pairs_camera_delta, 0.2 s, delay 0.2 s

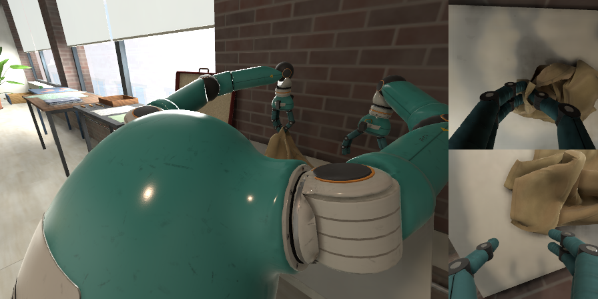R 468 24 749, -13 89 43, -54 -43 72, 78, tips 0 -48 146, 12 47 146, -12 47 146. L 247 -88 934, 9 88 47, 72 26 -64, 0, tips 0 14 145, 12 -2 147, -12 -3 146. Base. Camera 552, 0 -92 -38

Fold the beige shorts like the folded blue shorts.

R: position x=-8 y=-11 z=-20 rotation rx=+2.5 ry=+7.5 rz=+10.1 grip=+1 thumb thumb_x=+0 thumb_y=-1 thumb_z=+0 index index_x=+0 index_y=+1 index_z=+0 middle middle_x=+0 middle_y=+1 middle_z=+0 | L: position x=-7 y=-32 z=-20 rotation rx=+4.4 ry=+1.6 rz=-3.9 thumb thumb_x=+0 thumb_y=-22 thumb_z=-11 index index_x=+0 index_y=+18 index_z=-10 middle middle_x=+0 middle_y=+15 middle_z=-9
